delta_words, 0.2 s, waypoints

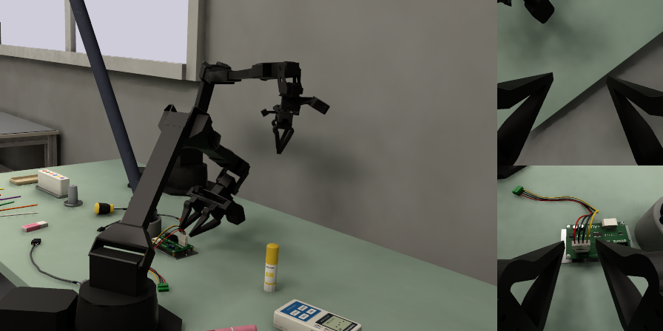R -118 435 1204, -54 67 -51, -69 -1 72, 38. L 98 257 1396, -4 100 3, 1 -2 100, 66. Camera 483, 1 22 98, 100 -6 0

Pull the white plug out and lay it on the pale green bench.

R left 2 down 6 near 1 tipaway 0 open 1 L right 0 tipaway 0
